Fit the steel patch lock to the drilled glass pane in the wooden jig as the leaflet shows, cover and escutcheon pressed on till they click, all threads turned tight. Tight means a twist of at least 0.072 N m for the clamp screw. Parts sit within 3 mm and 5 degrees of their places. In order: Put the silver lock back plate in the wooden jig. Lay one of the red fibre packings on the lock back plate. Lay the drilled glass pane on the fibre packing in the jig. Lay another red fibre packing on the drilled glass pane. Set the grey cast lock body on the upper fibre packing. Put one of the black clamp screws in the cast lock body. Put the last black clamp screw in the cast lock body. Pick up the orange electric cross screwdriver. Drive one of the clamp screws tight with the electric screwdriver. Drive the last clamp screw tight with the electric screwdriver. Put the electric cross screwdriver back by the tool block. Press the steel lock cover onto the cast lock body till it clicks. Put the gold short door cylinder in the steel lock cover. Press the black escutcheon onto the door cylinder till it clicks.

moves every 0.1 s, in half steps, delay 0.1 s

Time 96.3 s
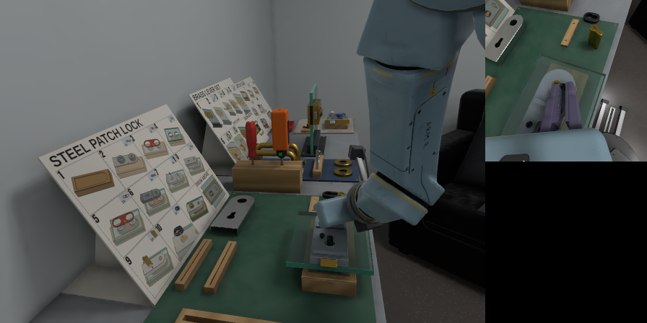C519 R542582396484559579597496523008e538482313

hold
hold
R500500500500500500510
R500500500500500500509
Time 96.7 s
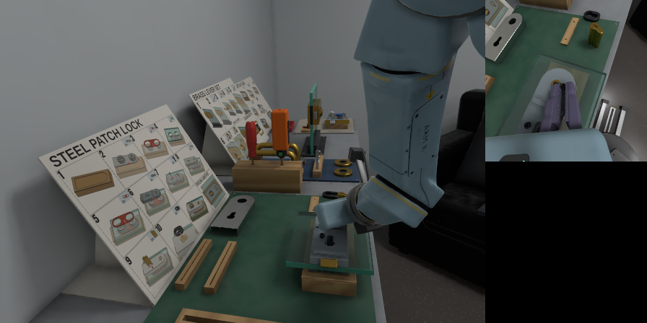C519 R542583396484559579597496523008e537483313

hold
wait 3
R500498500
R500496500
R501486499e518484500
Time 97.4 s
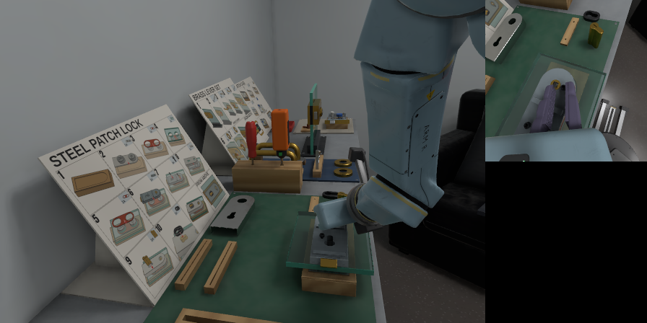C519 R542583396484559579597496523017e537483313

R503474500e527474492
R504462502
R501456501
R500462500
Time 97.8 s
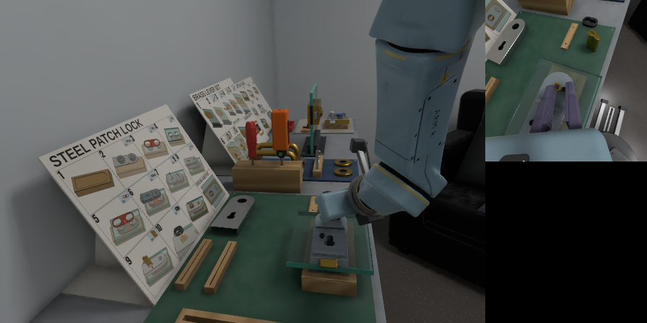C519 R542577396484559579597496523017e542478311

R500474500
R499486501
hold
hold
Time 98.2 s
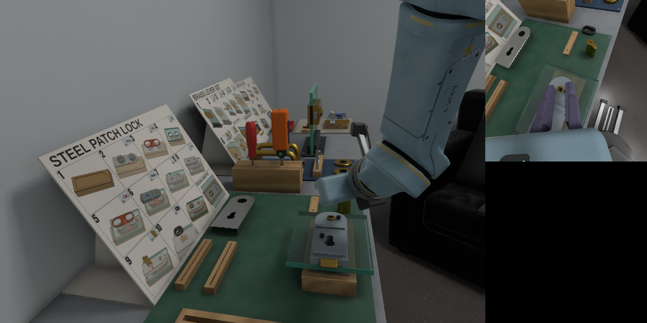C519 R542571396484559579597496523017e547474308

hold
B500499500
B504494500
B510484500
B516471500
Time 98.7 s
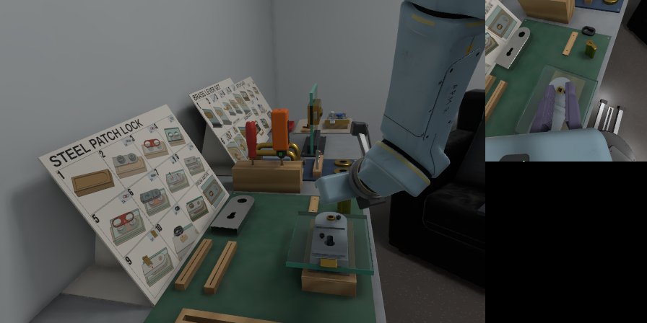C519 R543571397484559579597496523017e547474309

B522460500
B526453500
B529449500
B530448500
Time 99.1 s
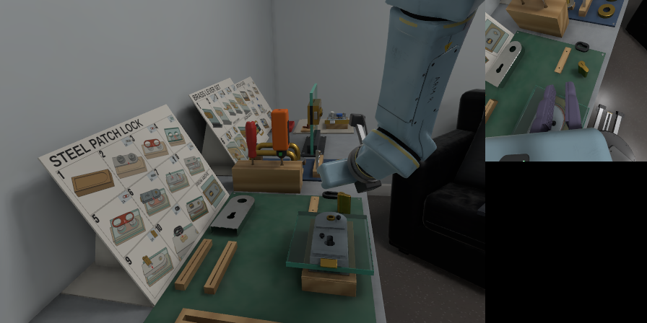C519 R548571415484559579597496523017e553474326

B529448500
B526452500
B522460500
B518470500
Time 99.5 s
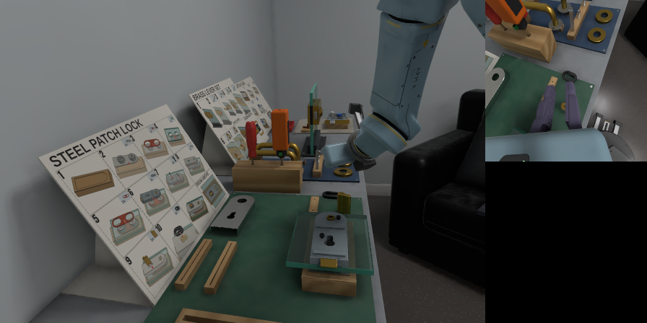C519 R556571440484559579597496523017e560474351

B512480500
B504491500
hold
hold
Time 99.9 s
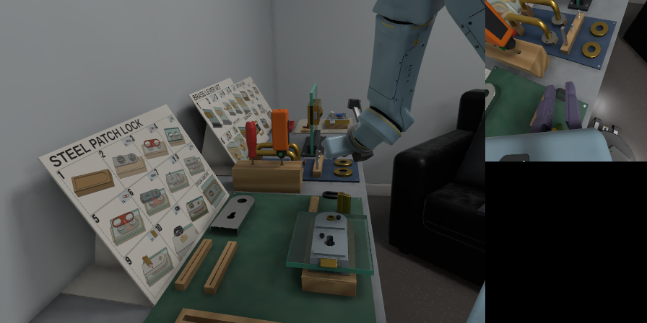C519 R559571451484559579597496523017e563474362

hold
hold
hold
R494486503493506507538
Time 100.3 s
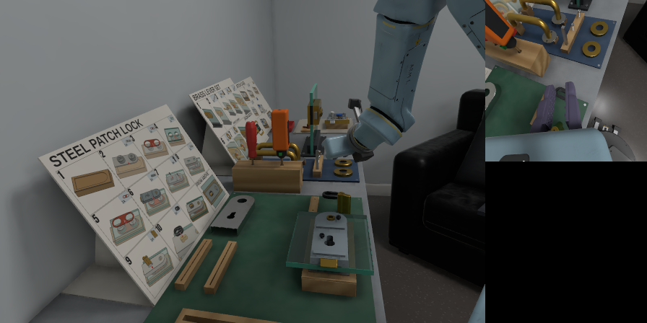C519 R559571450484559579597496523017e563474361

R487470506486514515500
R478452512479524524500
R469438517471534531500
R467430517467542535500
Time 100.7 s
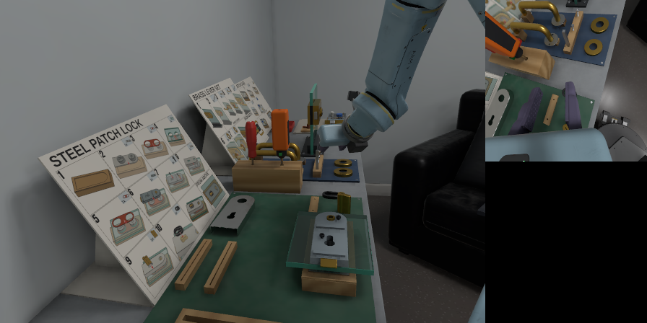C519 R556565451485565575599508513045e570470360

R462434518465546536500
R458444519463550536500
R459456520461554535500e483510518
R458462519461558532500e468520524
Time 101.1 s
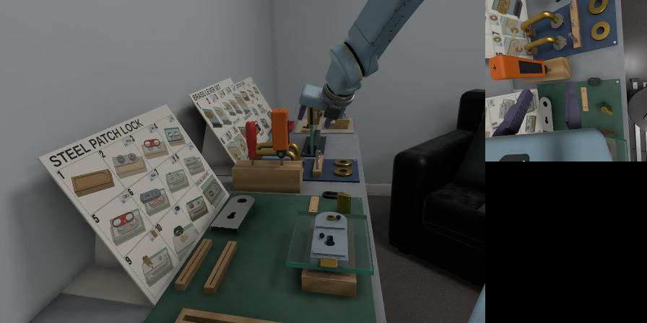C519 R547551455489579560591533474055e575467358

R459466518462560526500e453530526
R457468517462562523500e446538532
R458468519465564521500e447544542
R456472520465566518500e446550551
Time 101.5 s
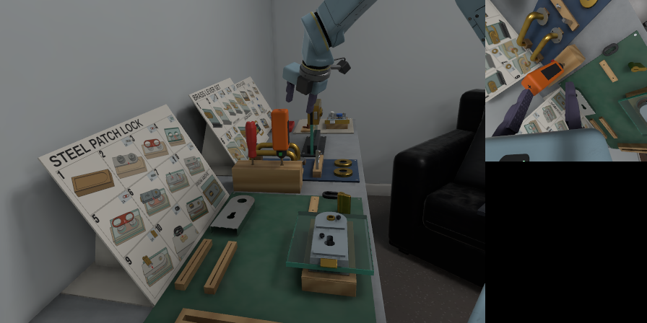C519 R538543459493592540560535428055e566473364

R458482519464568514500e450556561
R459494520465566509500e457560568
R461506519467566505500e463566573
R465514515473558503500
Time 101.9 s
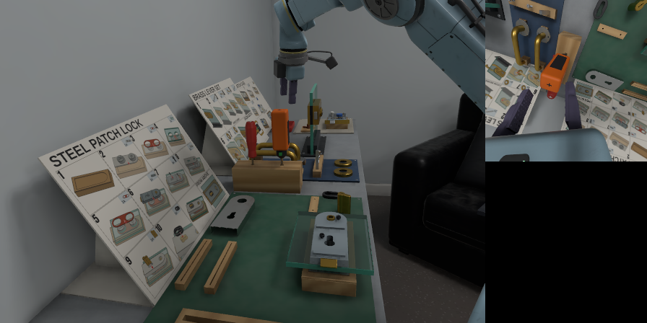C519 R529539464498598517512517402055e555485377

R472512511479544500500
R483506508486530499500
R490506504492516500500
R493504501496508501500
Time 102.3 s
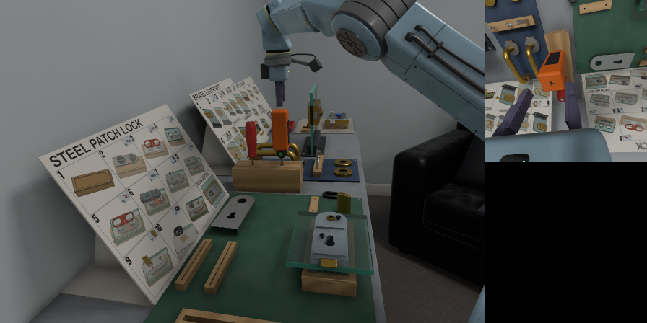C519 R523541467501600501477502403055e551496389

R499500501499504501500
R499500501500502500500
R500500500
hold
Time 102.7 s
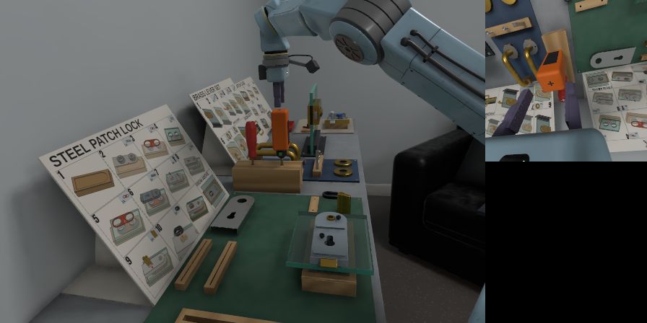C519 R522542467500600500473500404055e550497390

hold
R500502500
R500514500
R500528500
R499546501499502499500
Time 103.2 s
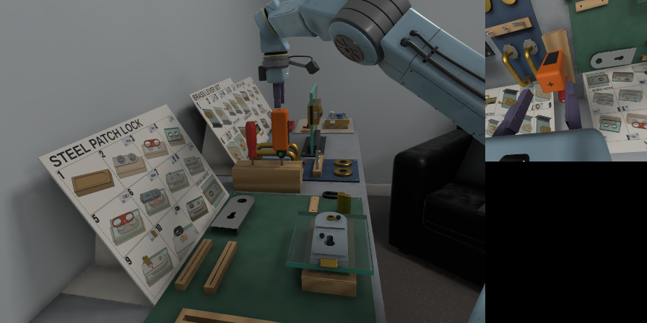C519 R522543467500600500473500404055e550497390

R499558501
R500554503e479522495
R501538501e483516496
R501522504
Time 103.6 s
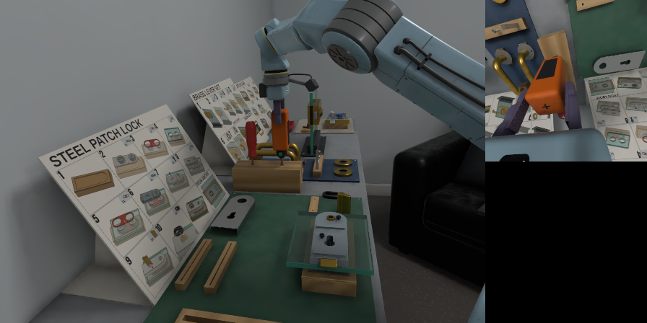C519 R522554467501600499472499404055e547501390

R503510506
hold
hold
hold
hold
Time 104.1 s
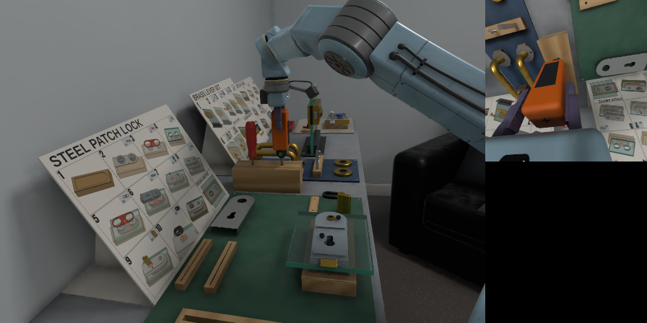C519 R522557468501600499472499404055e546502390

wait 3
R500500500500502500460
R500500500500502500460
R500500500500500500460
R500500500500500500460
R500500500500500500490
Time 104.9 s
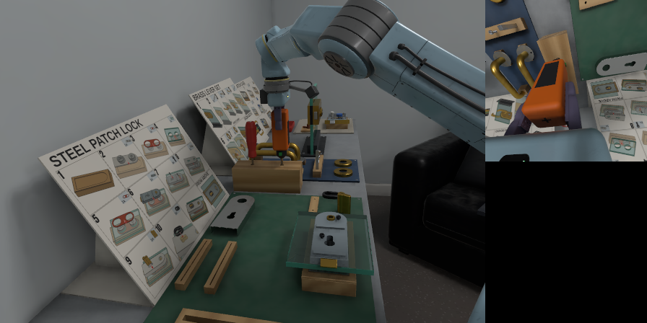C519 R522557468501600499471499404042e546502390

R500500500500500500490
R500494500500500500490
R500486500
R500472500
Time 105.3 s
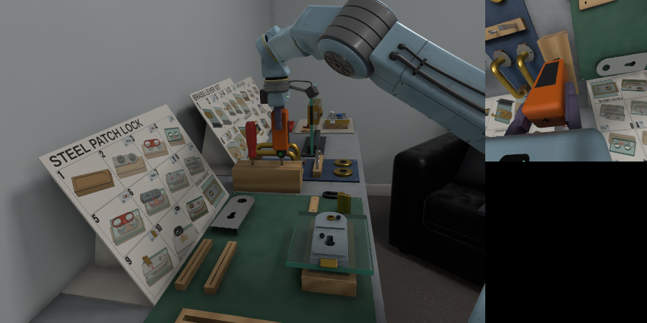C519 R522557468501600499471499404042e546502390

R500456500
R500444500
R500438500
R500438500
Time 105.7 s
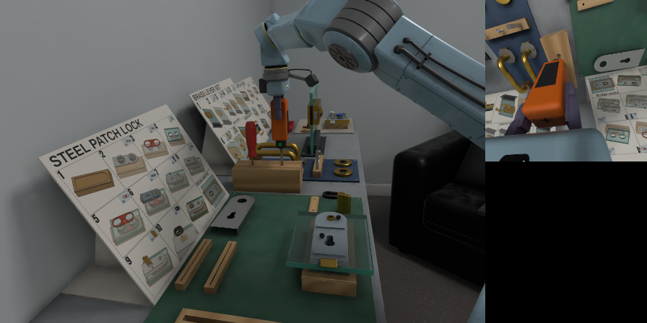C519 R522548468501600499471499404042e549499391

R500442500
R500444494500502500500e512492505
R501446489501506501500e509492498
R499458472501516501500e501482475
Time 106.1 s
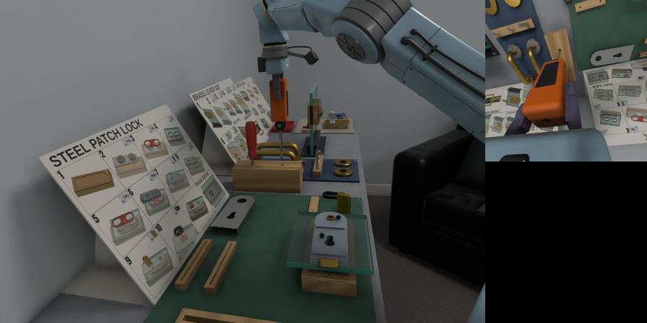C519 R522536468501600499471499404042e552497393

R500474446500532500500
R501488421501546499500
R501500405501556499500
R501506400500562500500e474478387
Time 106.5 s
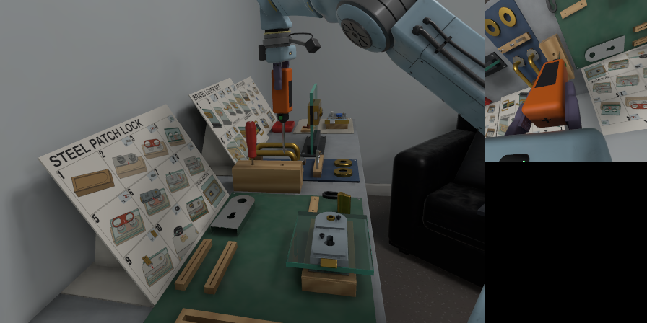C519 R522530457500600500450500414042e551491381

R503508398499564499500e472490388
R501508397500562497500e476498390
R501508397500562497500e479506393
R501508397500564500500e479516393
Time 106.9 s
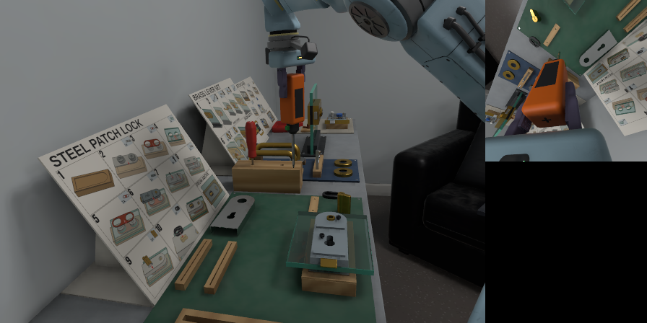C519 R523531434500600501416501446042e546488356

R501510397500564500500e477526394
R501512400499562499500
R503512401499562499500
R503510398499564499500
